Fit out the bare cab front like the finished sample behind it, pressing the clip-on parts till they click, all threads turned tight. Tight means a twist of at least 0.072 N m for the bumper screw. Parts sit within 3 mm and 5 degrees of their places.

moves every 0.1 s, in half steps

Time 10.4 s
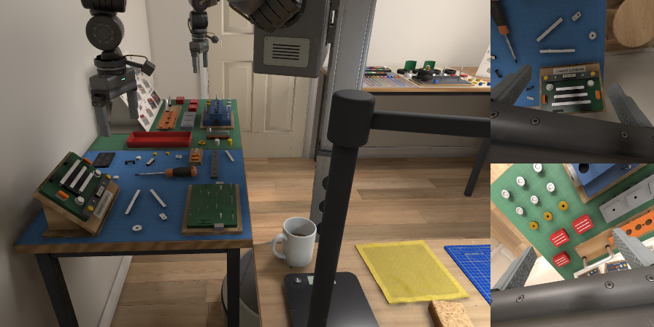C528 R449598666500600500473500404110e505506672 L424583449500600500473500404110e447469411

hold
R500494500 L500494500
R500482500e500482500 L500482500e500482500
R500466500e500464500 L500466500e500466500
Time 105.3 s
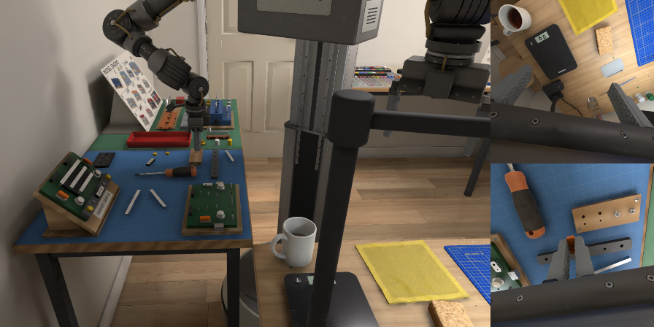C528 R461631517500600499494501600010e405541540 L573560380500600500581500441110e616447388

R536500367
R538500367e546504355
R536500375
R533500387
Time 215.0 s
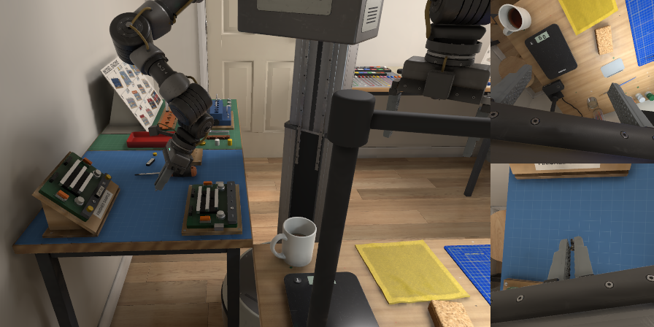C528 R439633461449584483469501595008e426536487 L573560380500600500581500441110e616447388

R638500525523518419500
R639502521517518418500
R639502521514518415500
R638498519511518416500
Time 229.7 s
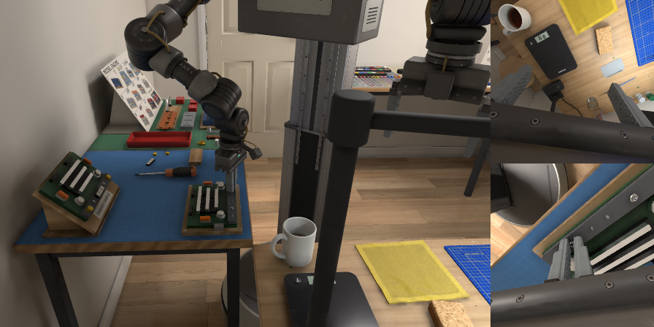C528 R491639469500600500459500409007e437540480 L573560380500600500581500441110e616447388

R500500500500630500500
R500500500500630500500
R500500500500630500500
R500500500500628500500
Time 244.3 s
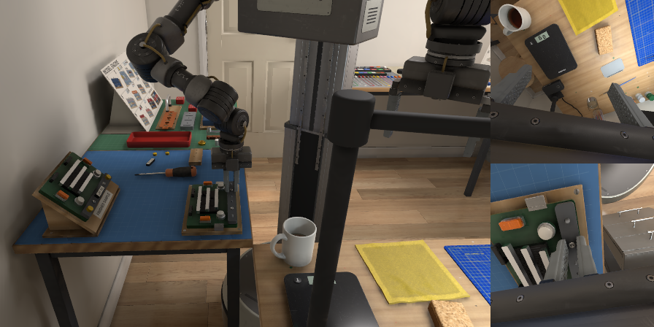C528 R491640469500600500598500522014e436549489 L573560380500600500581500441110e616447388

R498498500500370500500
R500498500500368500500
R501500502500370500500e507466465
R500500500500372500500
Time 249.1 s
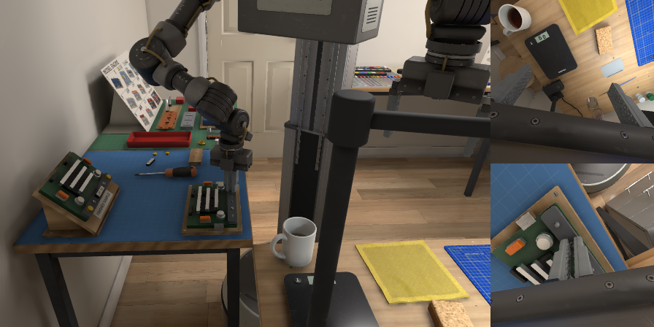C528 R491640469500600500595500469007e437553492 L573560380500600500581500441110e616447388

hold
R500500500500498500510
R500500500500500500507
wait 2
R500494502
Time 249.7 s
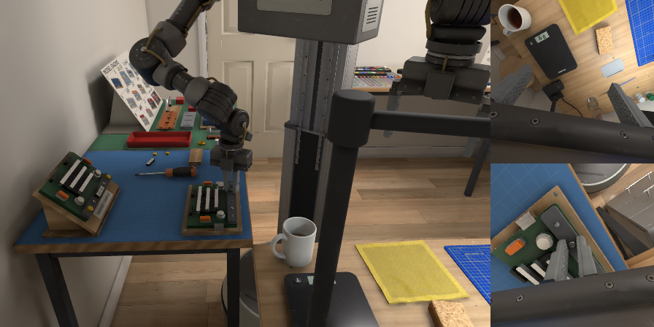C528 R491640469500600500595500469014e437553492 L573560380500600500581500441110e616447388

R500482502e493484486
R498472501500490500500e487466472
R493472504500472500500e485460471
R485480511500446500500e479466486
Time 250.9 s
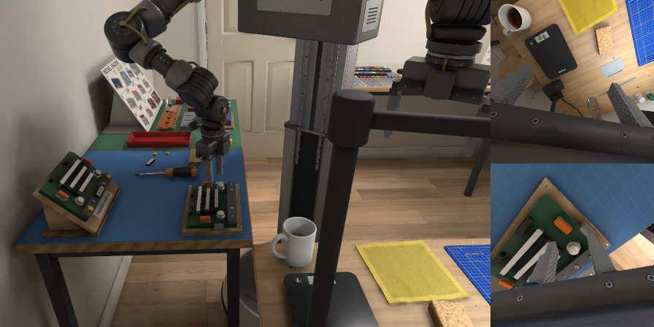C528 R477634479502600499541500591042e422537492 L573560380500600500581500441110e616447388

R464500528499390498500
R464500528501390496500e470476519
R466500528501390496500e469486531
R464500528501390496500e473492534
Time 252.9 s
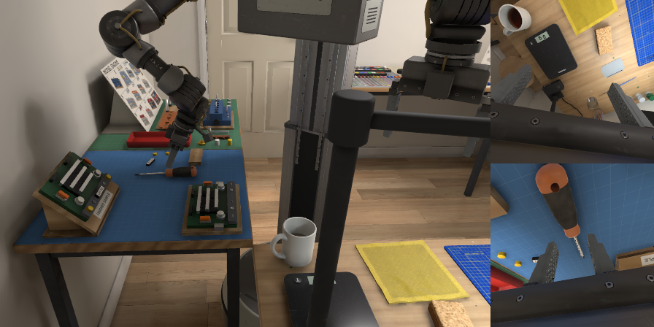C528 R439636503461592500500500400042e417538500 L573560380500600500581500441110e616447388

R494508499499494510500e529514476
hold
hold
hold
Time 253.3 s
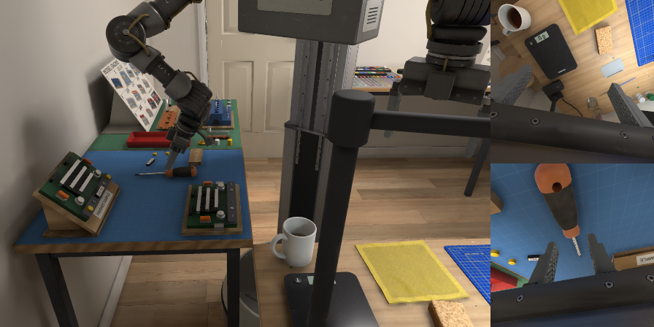C528 R438638503455589498505500400042e420539497 L573560379500600500581500441110e616447388

R502516500500500500500
R505532497
R505538497e505526522
R502534499e498526532
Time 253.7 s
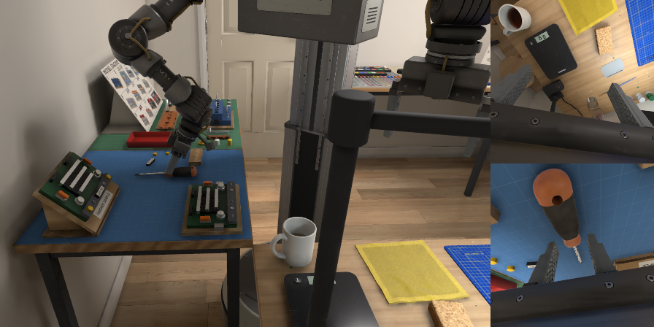C528 R439643503455589498505500400042e421542499 L573560380500600500581500441110e616447388

R500526502e495522536
R498516501500500500460e495512526
R500506500500500500460e497506514
R500502500500500500460
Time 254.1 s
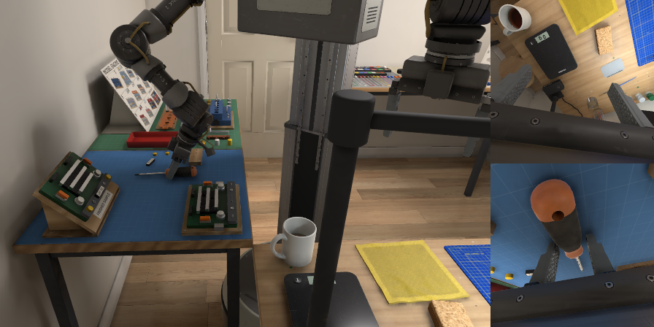C528 R439646503455589498505500400033e420546504 L573560380500600500581500441110e616447388

R502500500500498500467
hold
hold
R500496500
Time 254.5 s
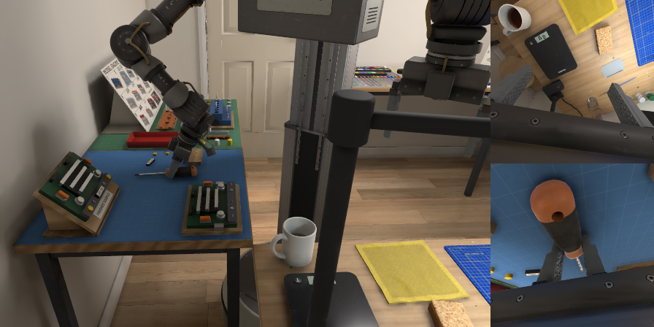C528 R439646503455589498506500400027e420546504 L573560379500600500581500441110e616447388

R502478499499502498500
R510454494500504492500
R536426480500514467500
R568404462500522442500
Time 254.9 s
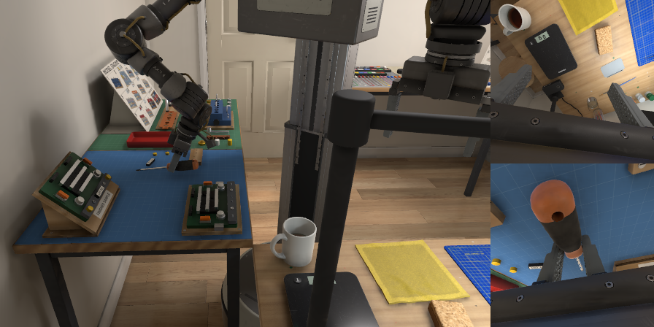C528 R442638502463593499502500400027e415540504 L573560380500600500581500441110e616447388

R603390438495530416500
R628386419488534402500
R640386406479536396500
R643392401474536394500
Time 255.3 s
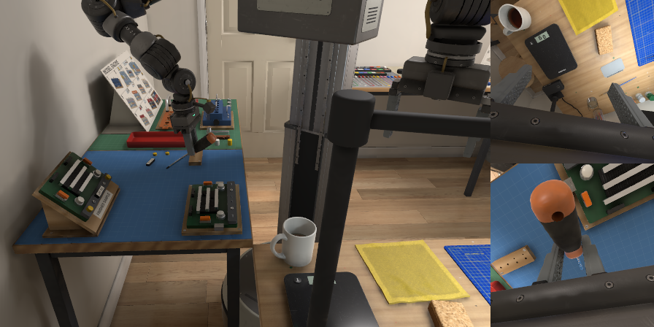C528 R465617488522597495479500402027e400524520 L573560380500600500581500441110e616447388

R638420399467536396500
R622450403463536402500e518574589
R585474425466532423500e528576567
R554484450472524447500
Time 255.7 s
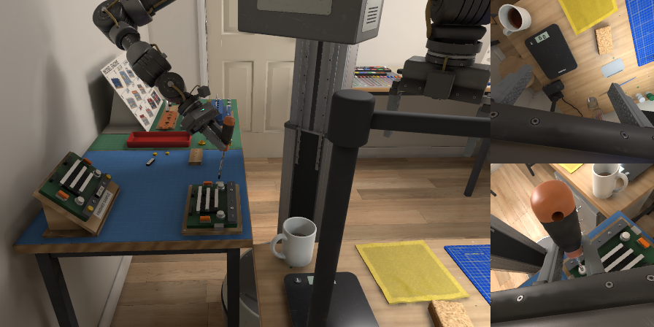C528 R489605470571562467457501410027e402535536 L573560380500600500581500441110e616447388

R525492475482514473500
hold
hold
hold
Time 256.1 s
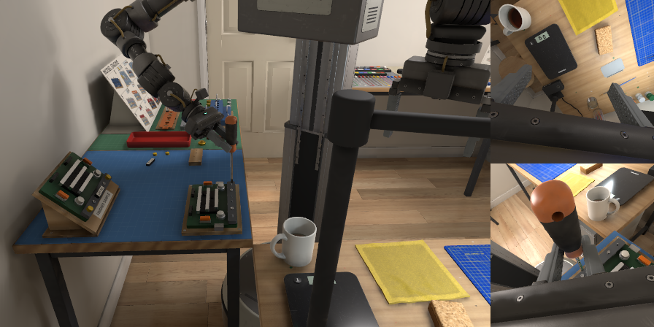C528 R492604467576550458451500413027e404539539 L573560380500600500581500441110e616447388

R501516504500504500500
R502528509500506500500
R502530509
R499524506500502500500
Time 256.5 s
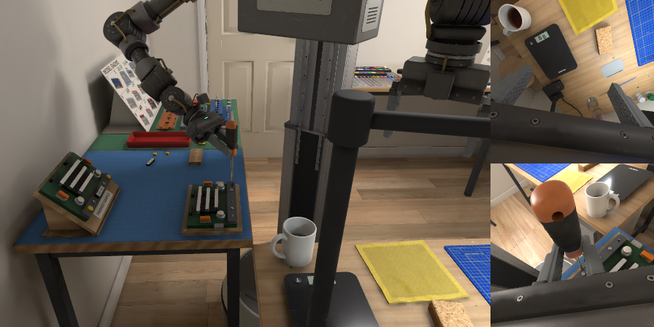C528 R493608468575550456449500414027e406542541 L573560380500600500581500441110e616447388

R500516500
R500512500
R500510500
R500512500500504500500
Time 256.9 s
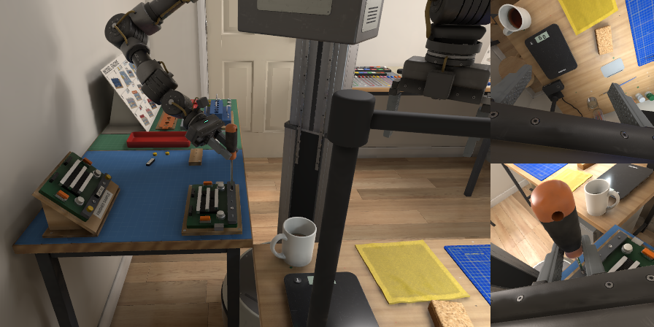C528 R492610468575550456449500414027e406543541 L573560380500600500581500441110e616447388

R500512500502524500500
R500512498502546500500
R499512498500560500500
R499512498502564499500
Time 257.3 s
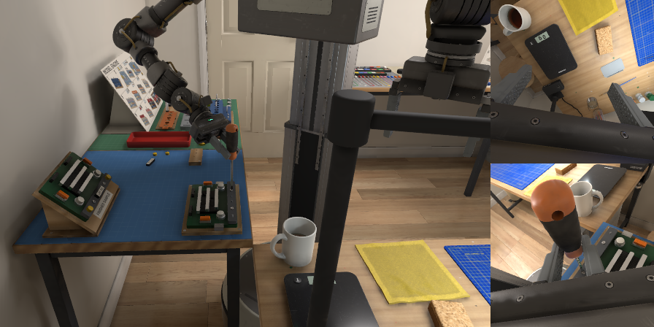C528 R492610468560550438429499430027e410548551 L573560380500600500581500441110e616447388

R497510497502564499500
R499508498502562499500
R497506497501564496500e587572547
R496506499501560496500
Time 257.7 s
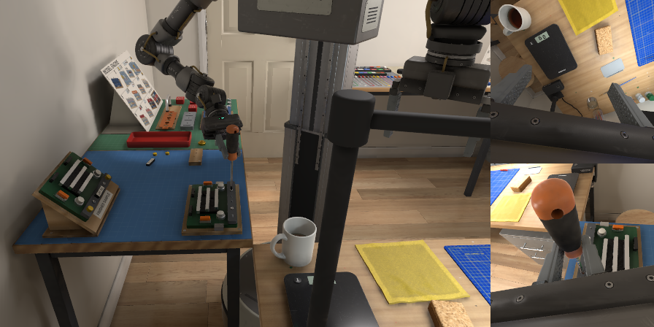C528 R492611467529549418406498466027e424561563 L573560380500600500581500441110e616447388

R496508499503546497500
R498508500503530497500
R498508501503522497500
R498508501501520496500e537522499
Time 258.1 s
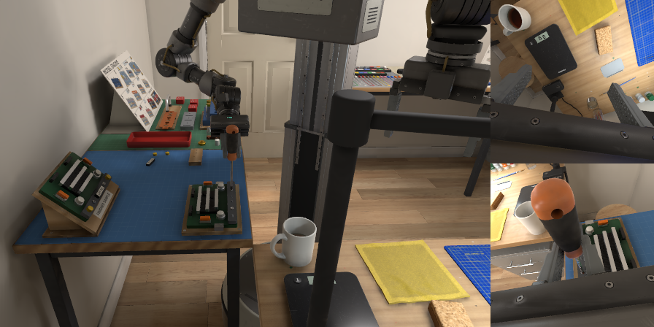C528 R491611467508549413401499490027e438569568 L573560380500600500581500441110e616447388

R500508502501520496500e523518481
R504506499503518497500e503518433
R502506499503518497500e484512384
R498508500503512497500e480504400
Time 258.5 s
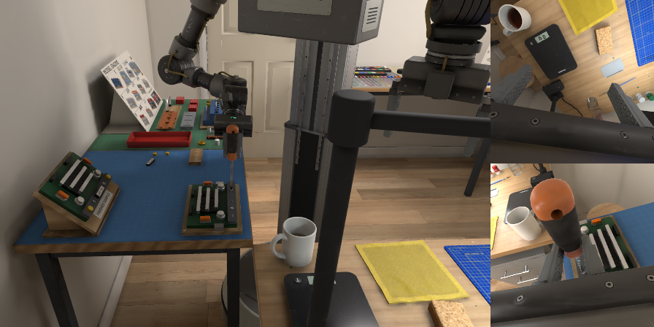C528 R491611467497550413400498502027e439573556 L573560380500600500581500441110e616447388

R498508501e487496447
hold
hold
hold
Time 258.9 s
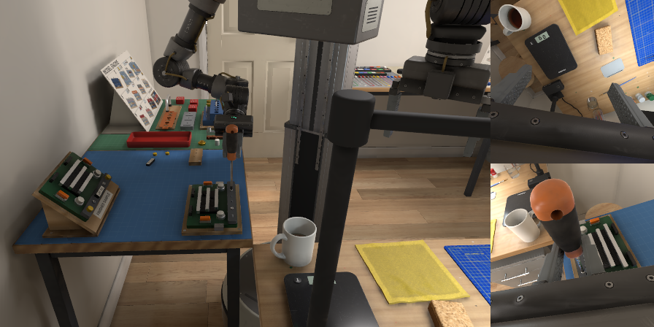C528 R491611467496549413400500504027e438572550 L573560380500600500581500441110e616447388

R500504498502494499500
R500500498502488499500
R502492499502488499500
R500480498500492500500
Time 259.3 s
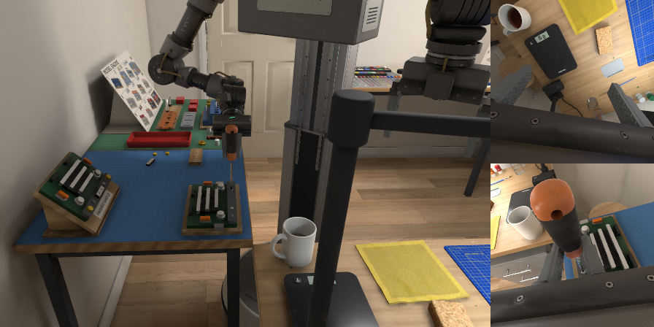C528 R491611467501550413400500499027e434570549 L573560379500600500581500441110e616447388

R499466487498482500500
R498460475498466500500
R501470463498446500500e380394428
R506488460498428500500e374364404
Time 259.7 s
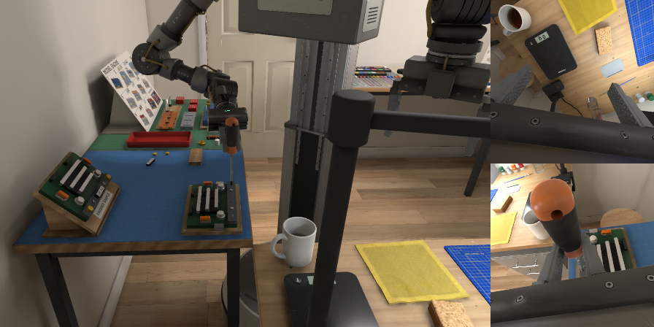C528 R492604463519548415403500478027e420559542 L573560380500600500581500441110e616447388

R508500461500414500500
R508504461504402501500e425364398
R508504461504396501500e459388394
R508502463504394501500e494408370
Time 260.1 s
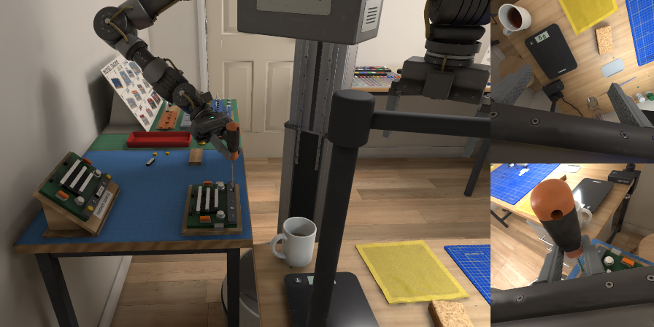C528 R494604456561548436428499431027e404534522 L572560379500600500581500441110e616447388

R506500462503394503500
R504500460503394503500
R503498464501410502500
R503496472502432500500
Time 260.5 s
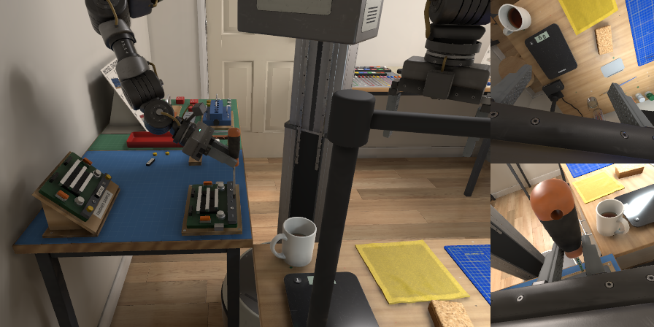C528 R495604447587549498498500400027e414521491 L573560379500600500581500441110e616447388

R502496486500460500500
R501498496500482500500
hold
hold
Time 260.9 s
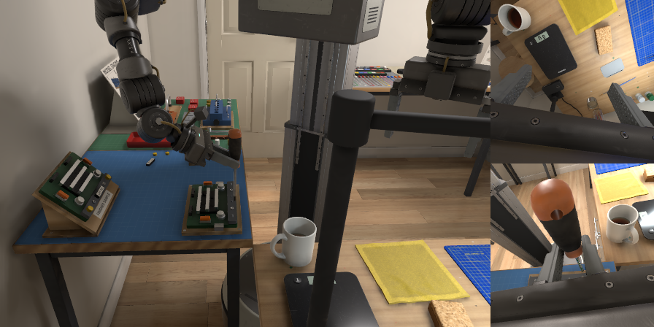C528 R495604446586549514516500401027e421518481 L573560380500600500581500441110e616447388

R498500500
hold
hold
hold
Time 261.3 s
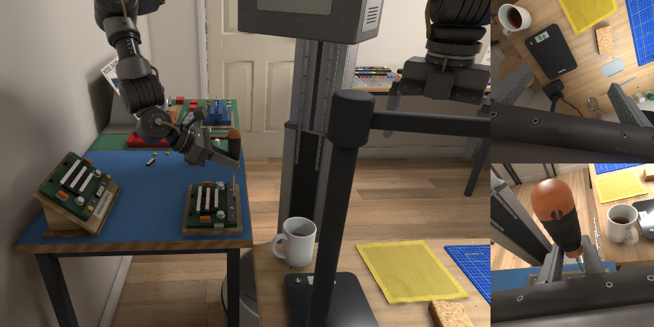C528 R495604445586549514516501401027e421518481 L573560379500600500581500441110e616447388

R502498500
hold
hold
hold
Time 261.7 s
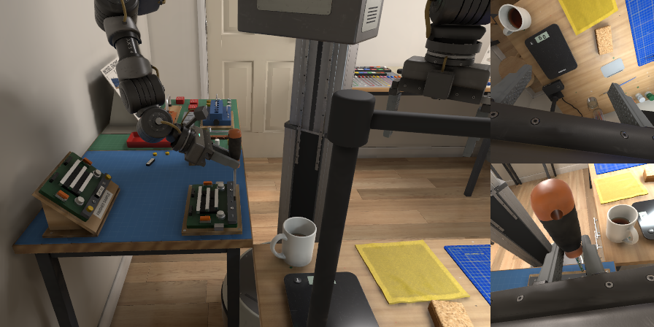C528 R495604445586549514516500401027e421518481 L573560380500600500581500441110e616447388

R500500500
R498502501500498500500
R492512506500492500500
R486524507500486500500
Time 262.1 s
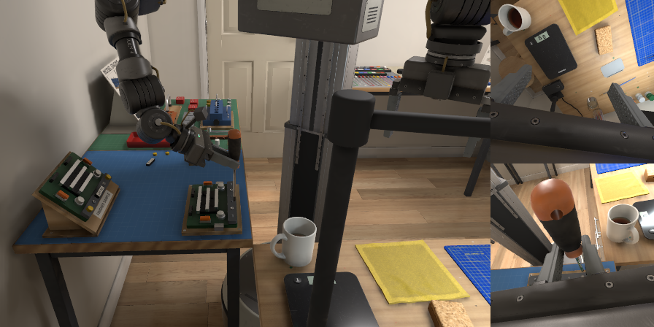C528 R495605446586549516518500402027e422519480 L573560380500600500581500441110e616447388

R488528505500488500500
R496524501
R500516502
R501512502
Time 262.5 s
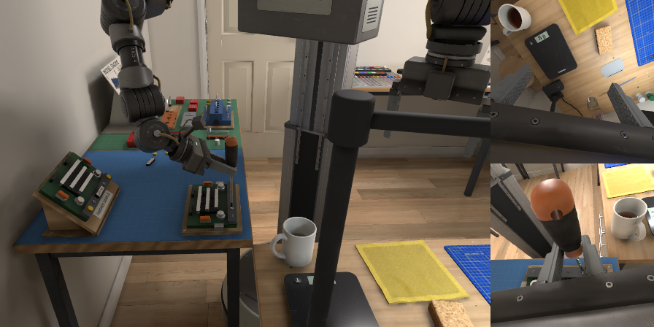C528 R493610446585549520523500403027e426522478 L573560379500600500581500441110e616447388

R500510502
R500508500500504500500
R500506498500524500500
R500506498500546502500
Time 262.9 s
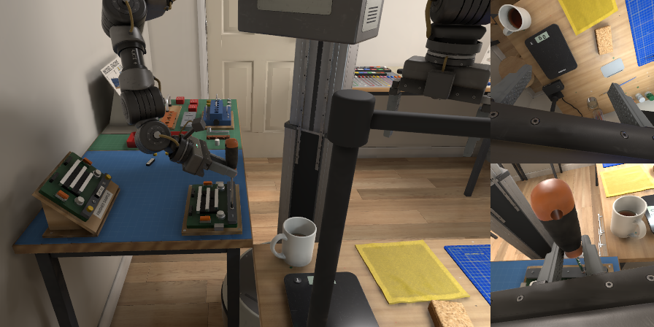C528 R493611446586549516518501402027e424523480 L573560380500600500581500441110e616447388

R500506498498560501500
R499506498498564500500
R497504497500564498500
R497504495502566500500
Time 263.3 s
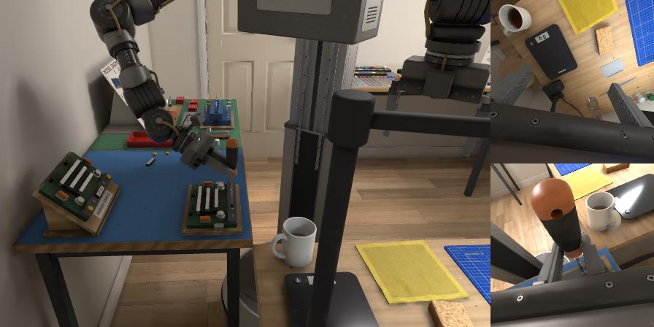C528 R494611446586549484482499402027e412529500 L573560380500600500581500441110e616447388

R499504496502564500500
R497504495502564499500
R495504497502564499500e499550574
R497504497500560498500
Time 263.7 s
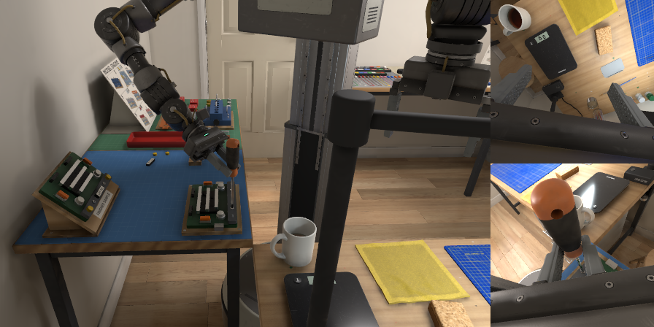C528 R494611445568550445438499422027e409538516 L573560380500600500581500441110e616447388

R496504499500540498500
hold
hold
hold
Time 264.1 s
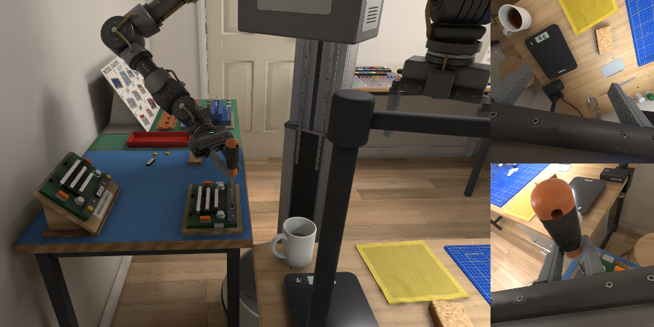C528 R493611445558549435426499433027e410542521 L573560380500600500581500441110e616447388

hold
R500502500502494500500
R500498500502488500500
R500488502502490500500
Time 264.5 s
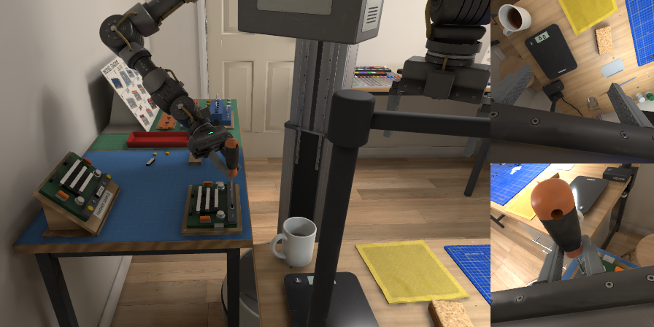C528 R493611445561549437428500430027e409541520 L573560380500600500581500441110e616447388

R500480502
R497476505503498503500
R490480514506492508500
R472490538519482521500
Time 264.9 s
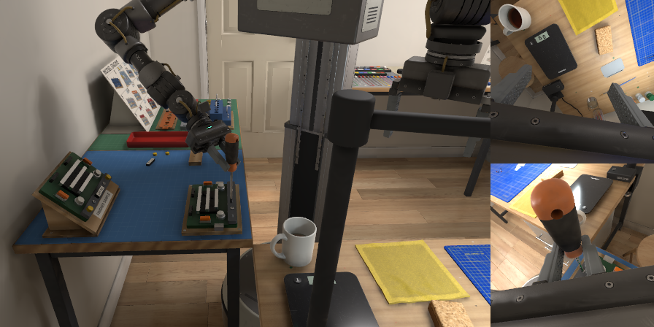C528 R492607446562552441431500428027e407537519 L573560380500600500581500441110e616447388

R451502564532472537500e464402462
R430508587540466552500e466388454
R415512604542460560500e479398455
R407520612539460566500e493422457
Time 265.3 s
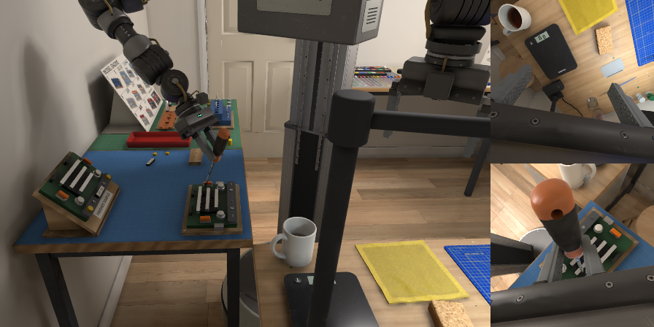C528 R480608462550581469448499414027e401518512 L573560379500600500581500441110e616447388

R403530611534460567500e506450452
R397556610529458572500e523500452
R396580605527458573500e532552463
R397598604520458575500e543596478
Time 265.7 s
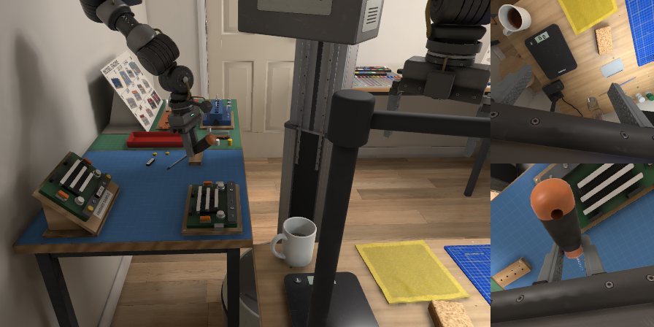C528 R460618484511599497474499403027e403516505 L573560380500600500581500441110e616447388

R398602600514460574500e555606477
R409602588509462570500e572610469
R429594568505466561500e578606471
R456576542501476544500e561590495
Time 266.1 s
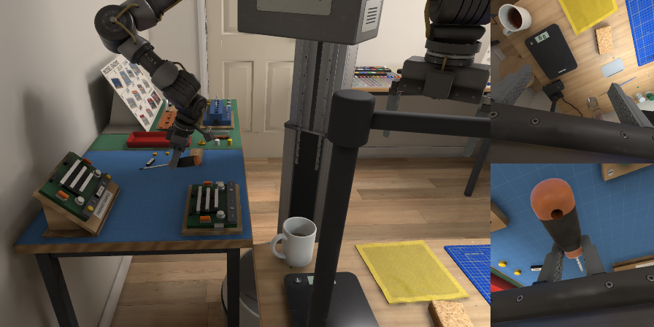C528 R442638500465594500500500400027e415536501 L573560380500600500581500441110e616447388

R478552521500488523500e534564521
R492532508500496508500e511536530
R497520505e500520525
hold
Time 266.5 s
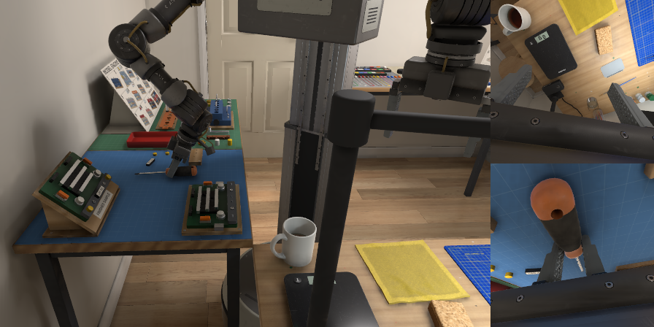C528 R439646503456590498506501400027e419545505 L573560380500600500581500441110e616447388

hold
hold
R500500500500500500513
R500500500
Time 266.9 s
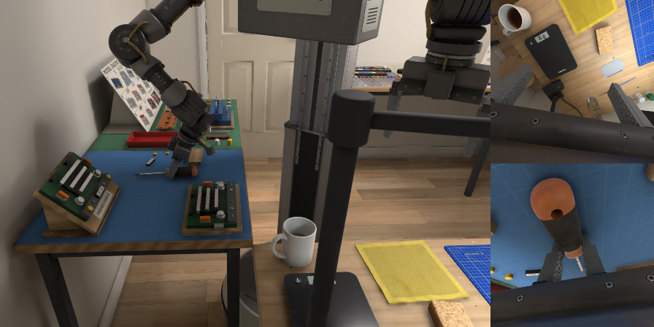C528 R439646503456590498506500400027e419546506 L573560380500600500581500441110e617447388

hold
hold
hold
hold
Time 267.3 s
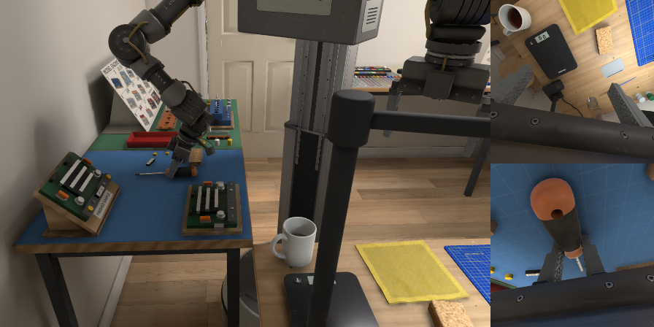C528 R439646503456590498506500400027e419546506 L573560380500600500581500441110e616447388

hold
hold
R500498500
R500484500
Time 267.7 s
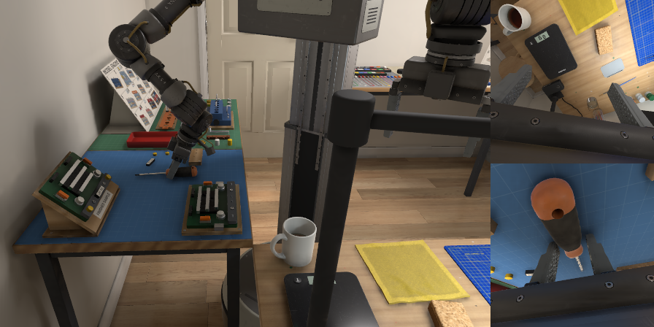C528 R439646503456590498506501400040e419546506 L573560380500600500581500441110e616447388

R500468500
R500448502500500498500
R499440506500504492500e472458497
R491454518500522475500e430432548
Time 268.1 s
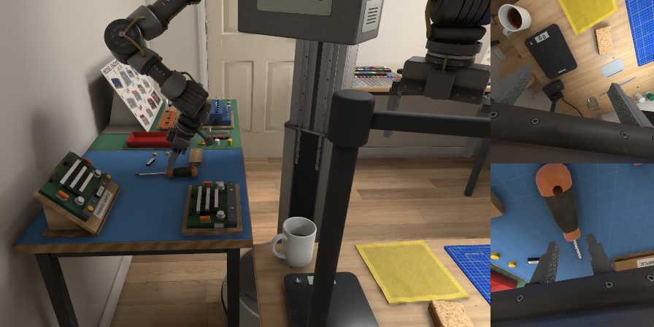C528 R439637503458591498505500400040e416541505 L573560380500600500581500441110e616447388

R484476529498546458486
R472492536491572454500
R465498540485592461500
R458500543485604471500
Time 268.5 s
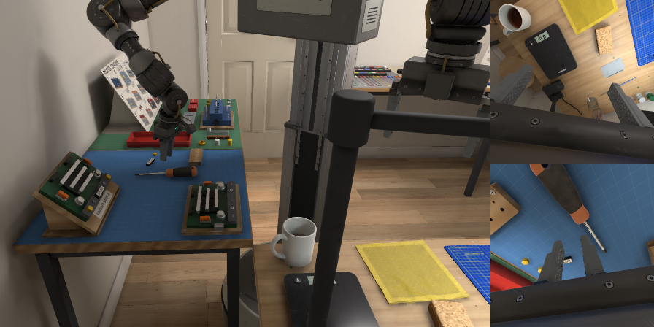C528 R434634510485599506462500408026e400528529 L573560380500600500581500441110e617447388

R456500544487610480500
R454500542488610489500
R454502544489610493500
R450512543490610498500e502482581
